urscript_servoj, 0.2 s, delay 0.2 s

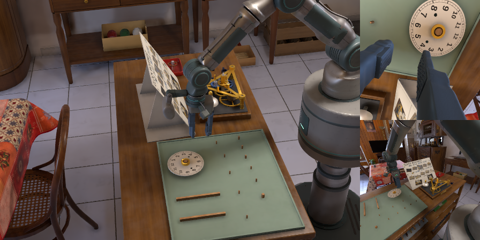R joints -24 40 91 -2 45 106, 600 246 131, 7 0 -100, 99 15 7, 40. Torso joints 165. Base. Camera 554 1607 1242, 5 -79 -61, -100 -3 -5
servoj([-0.4161, 0.7020, 1.5805, -0.0317, 0.7937, 1.8565])
rq_move(142)
set_torso([0.165])
set_base([0.000, 0.000, 0.0000])

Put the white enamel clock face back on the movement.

servoj([-0.4457, 0.8610, 1.3300, -0.0277, 0.8671, 1.8732])
set_base([0.000, 0.000, 0.0002])
